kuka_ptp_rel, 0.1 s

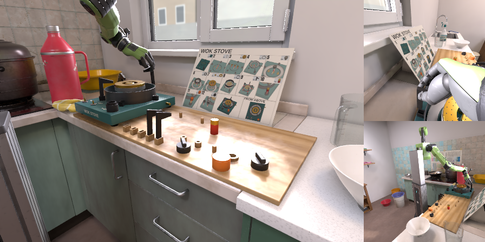R joints 3 43 65 -97 159, 287 -645 982, 11 -52 -85, -96 -29 5, 3, tips 15 37 124, 24 55 125, 6 55 126, -10 43 56. Torso joints 931. Base. Camera -646 -204 1097, 78 -51 -35, -55 -83 -2

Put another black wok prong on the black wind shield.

PTP_REL {A1 0.98, A2 -0.37, A3 -0.72, A4 -0.77, A5 0.26}
GRIP(0.0)
